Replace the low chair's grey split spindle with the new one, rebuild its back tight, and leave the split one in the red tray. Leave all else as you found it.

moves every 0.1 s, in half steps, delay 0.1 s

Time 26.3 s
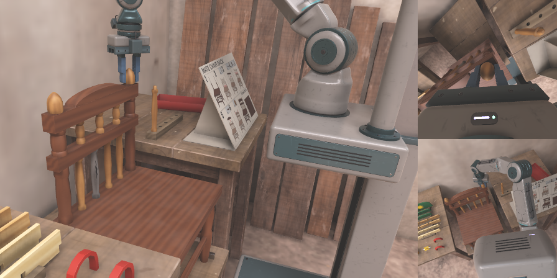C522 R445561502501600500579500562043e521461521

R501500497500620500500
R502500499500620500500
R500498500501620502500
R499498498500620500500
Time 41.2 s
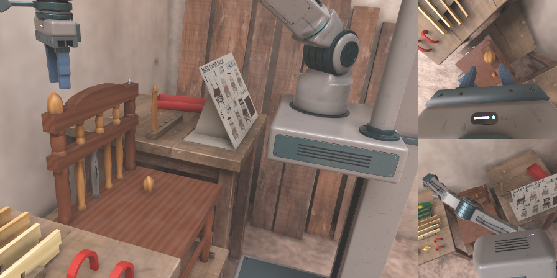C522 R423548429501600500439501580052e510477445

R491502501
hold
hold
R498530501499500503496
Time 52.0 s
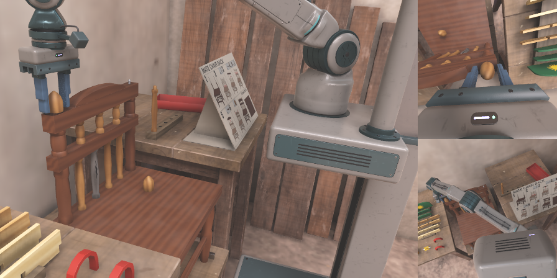C522 R421561429501600500458500409044e503481454

R500500500498620501500
R500500500499620498500
R502500499499618498500
R500498500500618500500
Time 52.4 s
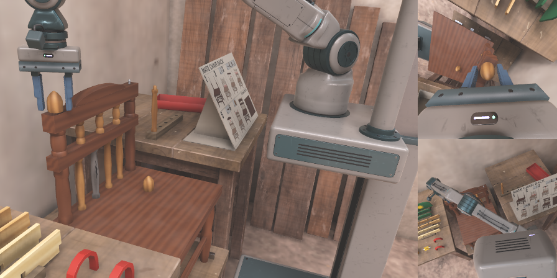C522 R421562429501600500401501488044e504482450

R500498500500620500500
R500500500500620500500
R500502500500612500500
R501500502500570500500
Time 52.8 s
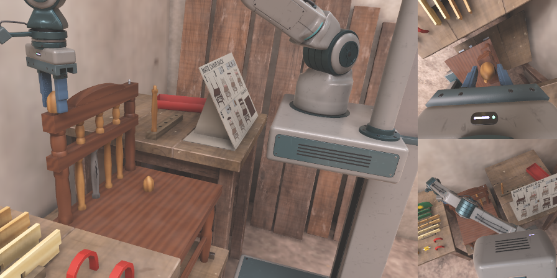C522 R421561429501600499421501561044e505483446

hold
hold
hold
R500500500500450500482
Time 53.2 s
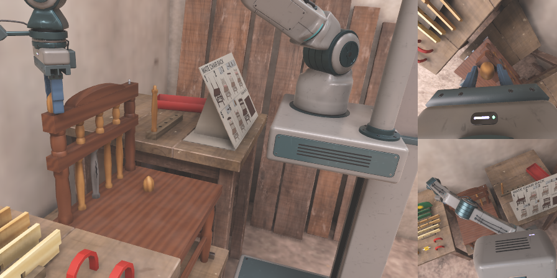C522 R421562429501600499444501583044e505484445

R500500500500400500500
R500498500501382502500
R500498500501382502500e498494511
R500498500500380500500
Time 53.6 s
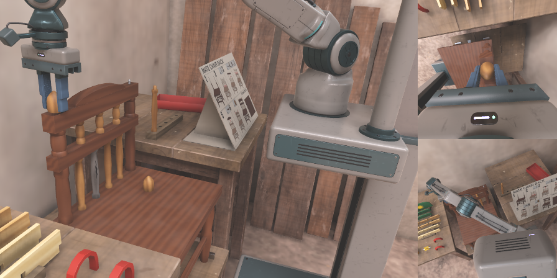C522 R421562429501600500404501527030e505483447

R500498500500380500500
R500498500500380500500
R500498500500380500500
R500498500500380500500
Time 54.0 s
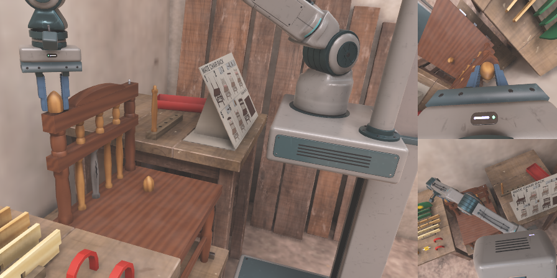C522 R421562429500600500419500442030e504482451

R500500500500382500500
R500500500500382500500
R500500500500380500500
R501500502500380500500
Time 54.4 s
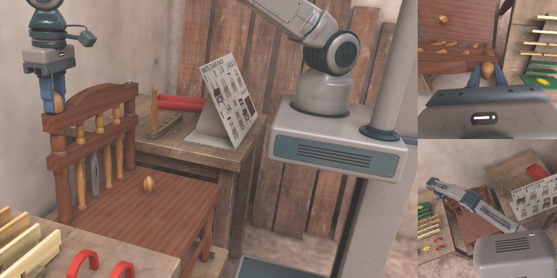C522 R421561429501600499494499400030e502481456

R501500502500380500500
R501500502501380502500
R501500502501382502500
R501500502502382499500
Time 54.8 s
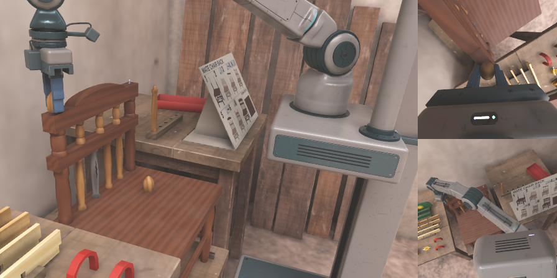C522 R421561429500600499575499434030e501481460

R501500502503380501500
R501500502501380502500
R501500502500380500500
R501500502500380500500
